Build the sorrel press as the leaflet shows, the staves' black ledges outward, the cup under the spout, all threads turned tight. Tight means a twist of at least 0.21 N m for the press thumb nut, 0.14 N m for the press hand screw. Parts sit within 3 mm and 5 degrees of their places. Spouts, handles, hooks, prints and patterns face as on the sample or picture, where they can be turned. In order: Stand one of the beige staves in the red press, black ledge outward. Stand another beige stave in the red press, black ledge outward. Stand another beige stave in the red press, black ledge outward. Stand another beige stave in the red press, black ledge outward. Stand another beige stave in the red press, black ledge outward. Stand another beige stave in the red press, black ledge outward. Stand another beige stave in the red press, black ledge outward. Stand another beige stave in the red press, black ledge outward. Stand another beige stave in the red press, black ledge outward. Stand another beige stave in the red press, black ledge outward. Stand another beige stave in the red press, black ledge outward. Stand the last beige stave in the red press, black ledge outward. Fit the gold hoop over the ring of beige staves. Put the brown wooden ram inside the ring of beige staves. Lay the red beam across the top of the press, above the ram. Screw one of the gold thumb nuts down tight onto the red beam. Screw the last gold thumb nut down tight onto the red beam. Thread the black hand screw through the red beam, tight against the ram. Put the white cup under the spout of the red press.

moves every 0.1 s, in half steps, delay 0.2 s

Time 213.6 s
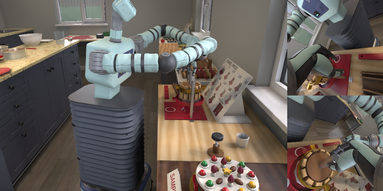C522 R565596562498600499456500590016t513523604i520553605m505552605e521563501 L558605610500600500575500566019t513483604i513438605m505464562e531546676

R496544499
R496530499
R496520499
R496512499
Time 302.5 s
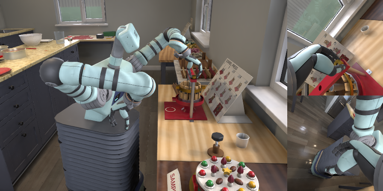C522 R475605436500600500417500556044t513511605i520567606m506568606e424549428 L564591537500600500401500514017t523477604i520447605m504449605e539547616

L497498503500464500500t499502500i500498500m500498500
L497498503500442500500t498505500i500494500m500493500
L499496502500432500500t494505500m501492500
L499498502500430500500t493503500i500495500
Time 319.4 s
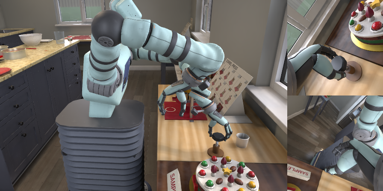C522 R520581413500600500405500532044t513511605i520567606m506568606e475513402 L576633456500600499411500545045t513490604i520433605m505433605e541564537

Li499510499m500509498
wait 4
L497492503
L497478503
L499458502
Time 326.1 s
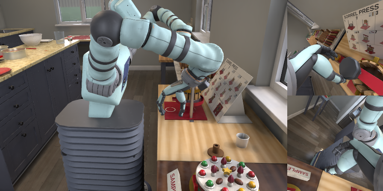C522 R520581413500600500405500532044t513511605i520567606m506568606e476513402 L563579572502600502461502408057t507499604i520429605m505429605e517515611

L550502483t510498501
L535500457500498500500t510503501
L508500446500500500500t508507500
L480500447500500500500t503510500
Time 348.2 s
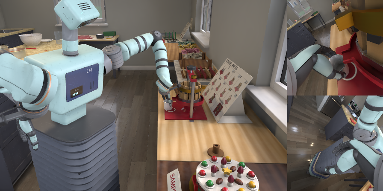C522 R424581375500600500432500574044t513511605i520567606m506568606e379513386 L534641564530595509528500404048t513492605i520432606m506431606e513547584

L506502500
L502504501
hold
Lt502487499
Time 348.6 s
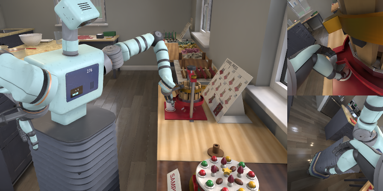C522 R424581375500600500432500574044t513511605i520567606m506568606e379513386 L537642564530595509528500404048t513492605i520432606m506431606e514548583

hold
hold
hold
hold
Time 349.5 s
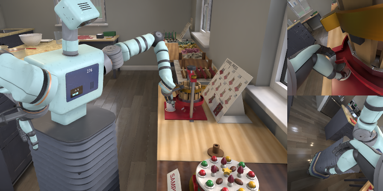C522 R424581375500600500432500574044t513511605i520567606m506568606e379513386 L537643564530595509528500404048t514492605i520432606m506431606e515548582

Lt499500500i500501500m500501500
Lt500501500i500499500m500499500
Lt500501500i500498500m500498500
Lt500502500i500497500m500497500
Lt500502500i500497500m500497500
Lt500508500i500491500m500491500
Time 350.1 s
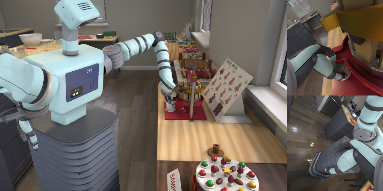C522 R424581375500600500432500574044t513511605i520567606m506568606e379513386 L537643564530595509528500404052t514494605i520430606m506429606e515548582

Lt499506500
hold
hold
hold
Le495514512
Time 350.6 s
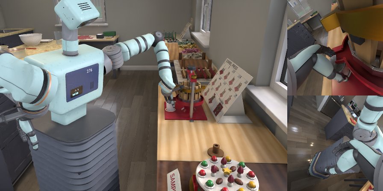C522 R424581375500600500432500574044t513511605i520567606m506568606e379513386 L537643564530595509528500404067t513501605i520421606m506421606e515548582

Le489526522
Le490526518
Le491520516
Le491520516
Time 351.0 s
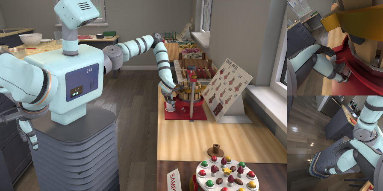C522 R424581375500600500432500574044t513511605i520567606m506568606e379513386 L537643564530595509528500404068t513501605i520421606m506420606e513551585

Le492522512
Le494520510
Le491524513
Le490524515
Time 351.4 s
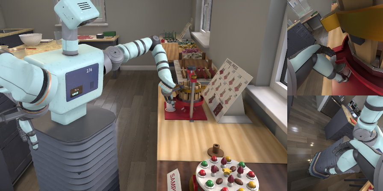C522 R424581375500600500432500574044t513511605i520567606m506568606e379513386 L537643564530595509528500404068t513501605i520421606m506420606e511555588

Le490526515
Le489528512
Le488530514
L500490500
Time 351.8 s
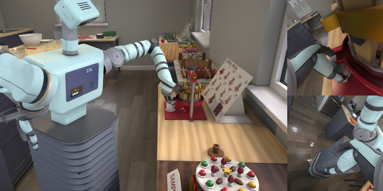C522 R424581375500600500432500574044t513511605i520567606m506568606e379513386 L537643564530595509528500404068t513501605i520421606m506420606e508560591

L500478500
L492468501
L480462501
L463458502
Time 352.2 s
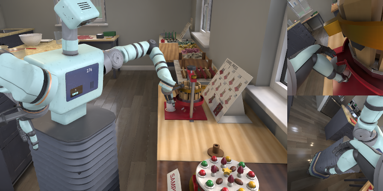C522 R424581375500600500432500574044t513511605i520567606m506568606e379513386 L537640564530595509528500404068t513501605i520421606m506420606e507562593

L445454505
L438446507
L448432505
L462430504e469406481
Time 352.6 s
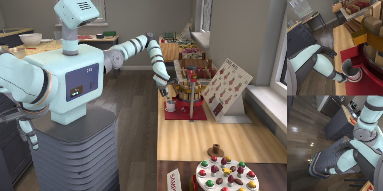C522 R424581375500600500432500574044t513511605i520567606m506568606e379513386 L528631565530595509528500404068t513501605i520421606m506420606e504551594

L478442507500498500500e474388451
L486456507502500501500e485350381
L491468498e493348323
L492484491499500502500e497414367
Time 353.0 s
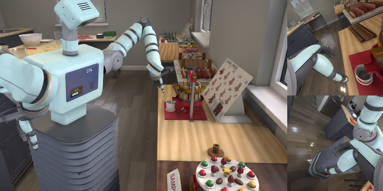C522 R424581375500600500432500574044t513511605i520567606m506568606e379514386 L522618566531595509529500404068t513501605i520421606m506420606e497530589

L497492495e497474452
Le497496495
L499498507499500502500
hold
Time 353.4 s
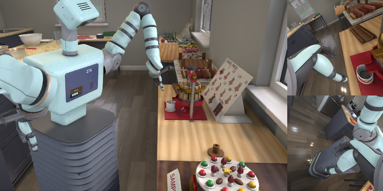C522 R424581374500600500432500574044t513511605i520567606m506568606e379514385 L521615564530595509528501404068t513501605i520421606m506420606e496510564

hold
hold
hold
L499498502
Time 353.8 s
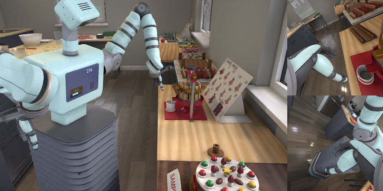C522 R424581375500600500432500574044t513511605i520567606m506568606e379514385 L521615565530595509528500404068t513501605i520421606m506420606e496509564

hold
hold
hold
hold
hold
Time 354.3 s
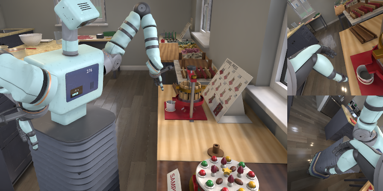C522 R424581375500600500432500574044t513511605i520567606m506568606e379514385 L521615565530595509528500404068t513501605i520421606m506420606e496509564

hold
hold
hold
hold
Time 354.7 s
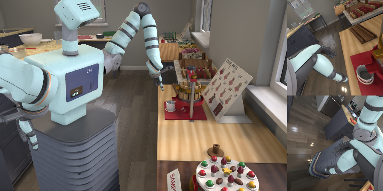C522 R424581375500600500432500574044t513511605i520567606m506568606e379514385 L521615565530595509528500404068t513501605i520421606m506420606e496509564

hold
hold
hold
hold
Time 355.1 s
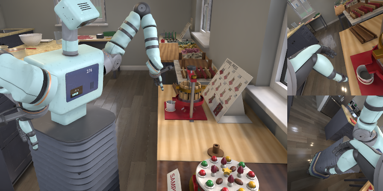C522 R424581375500600500432500574044t513511605i520567606m506568606e379514385 L521615565530595509528500404068t513501605i520421606m506420606e496509564

done
